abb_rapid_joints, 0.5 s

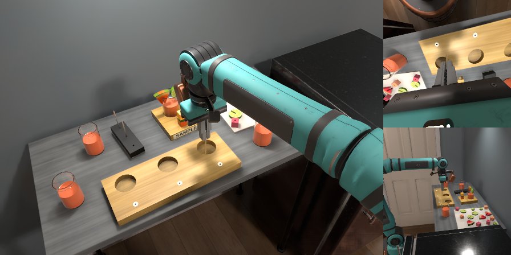R joints -20 -14 107 0 88 8, 480 152 1016, -3 0 -100, -20 98 1, 3. Base. Camera -83 330 1625, 69 -18 -70, -29 -96 -5
MoveAbsJ [-19.6,-14.0,107.4,0.5,87.8,7.8], vmax, fine, tool0;
g_MoveTo 3.2;
Set_base [0.0,0.0,0.0];

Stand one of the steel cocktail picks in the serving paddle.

MoveAbsJ [-16.3,-17.1,110.0,0.1,88.8,4.6], vmax, fine, tool0;
g_MoveTo 0.0;
Set_base [-0.2,0.0,0.0];
